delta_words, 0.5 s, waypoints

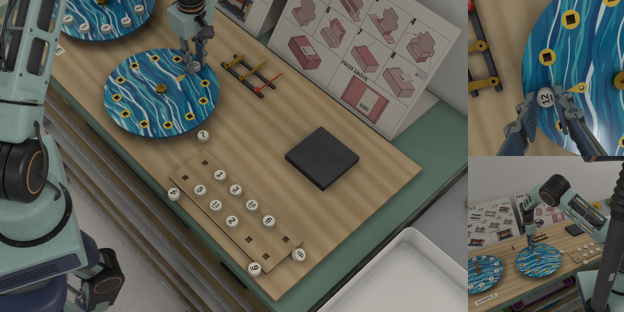R -96 1127 1050, 0 100 -1, -72 -1 -70, 24. Base. Camera 1192, 0 83 56, 100 0 0

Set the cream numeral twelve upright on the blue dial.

R up 1 near 1 open 16 B500500500
